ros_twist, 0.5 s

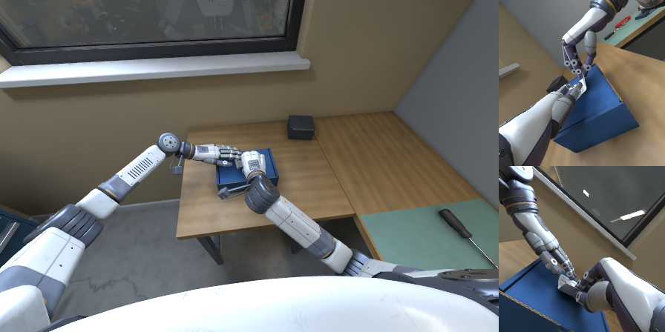R 536 -47 977, 54 2 -84, 84 3 54, 0, tips 15 40 124, 22 50 126, 4 53 126, -13 49 120, -27 49 109. L 579 60 918, 3 -28 -96, -14 95 -28, 29, tips 55 -104 74, 27 -143 96, 4 -153 102, -17 -145 97, -39 -121 88. Base. Head -7 52. Camera 125 -9 1501, 61 -7 -79, -12 -99 0

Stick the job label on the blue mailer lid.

right_twist: {linear: {x: -0.005, y: 0.000, z: -0.026}, angular: {x: -0.01, y: 0.51, z: 0.01}}
right_gripper: {position: 0.000}
right_thumb: {thumb_x: 0.000, thumb_y: 0.000, thumb_z: 0.000}
right_index: {index_x: 0.000, index_y: 0.000, index_z: 0.000}
right_middle: {middle_x: 0.000, middle_y: 0.000, middle_z: 0.000}
right_ring: {ring_x: 0.000, ring_y: 0.000, ring_z: 0.000}
right_little: {little_x: 0.000, little_y: 0.000, little_z: 0.000}
left_twist: {linear: {x: 0.001, y: -0.012, z: -0.059}, angular: {x: 0.00, y: 0.00, z: 0.00}}
left_gripper: {position: 0.029}
left_thumb: {thumb_x: 0.000, thumb_y: 0.000, thumb_z: 0.000}
left_index: {index_x: 0.000, index_y: 0.000, index_z: 0.000}
left_middle: {middle_x: 0.000, middle_y: 0.000, middle_z: 0.000}
left_ring: {ring_x: 0.000, ring_y: 0.000, ring_z: 0.000}
left_little: {little_x: 0.000, little_y: 0.000, little_z: 0.000}
cmd_vel: {linear: {x: 0.000, y: 0.000}, angular: {z: 0.000}}
head: {pan: 0.00, tilt: 0.00}
